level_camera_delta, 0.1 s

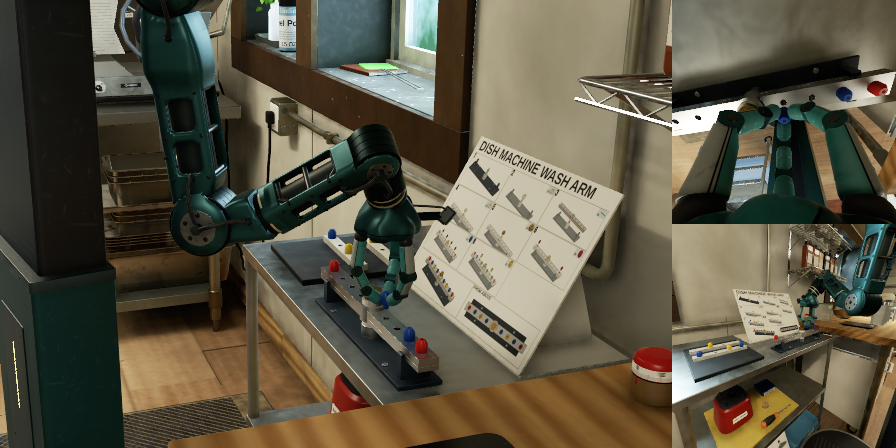R 81 524 1348, 0 100 0, -36 0 -93, 11, tips 0 -14 152, 12 7 152, -12 7 152. Base. Camera 621, 0 29 96, 100 -1 0

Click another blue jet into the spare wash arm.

R501506501500500500489t500514493i482490489m519489488 B500500500
